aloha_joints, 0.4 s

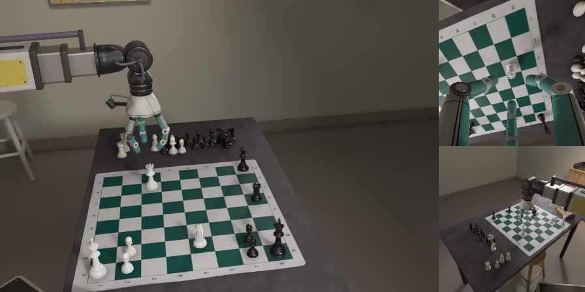R joints 38 46 46 0 -90 -35, 466 -331 143, 0 0 -100, 100 -6 0, 55, tips 0 -35 147, 31 17 146, -31 18 147. Torso joints 649. Camera -313 -1170 690, 72 54 -45, 59 -81 -2
[0.671, 0.046, 0.046, -0.004, -1.573, -0.609, 0.38, 0.000, -0.035, 0.147, 0.031, 0.017, 0.146, -0.031, 0.018, 0.147, 0.649]

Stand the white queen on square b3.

[0.670, 0.046, 0.046, -0.004, -1.573, -0.609, 0.39, 0.000, -0.035, 0.147, 0.031, 0.017, 0.146, -0.031, 0.018, 0.147, 0.697]
